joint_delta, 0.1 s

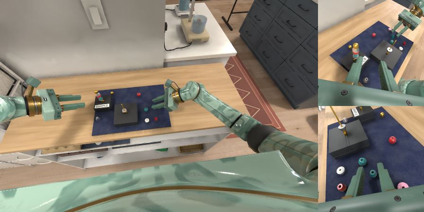R joints 27 22 -43 79 -115 60 -82, 461 -35 44, 17 80 -58, 98 -19 2, 28. L joints 16 69 -34 107 120 -43 132, 433 270 169, 41 -71 -58, -87 -49 -1, 34. Torso joints 449. Base. Camera 101 -9 621, 51 -7 -86, -13 -99 0

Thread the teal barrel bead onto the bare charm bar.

R501485498466511490474500 B500500500
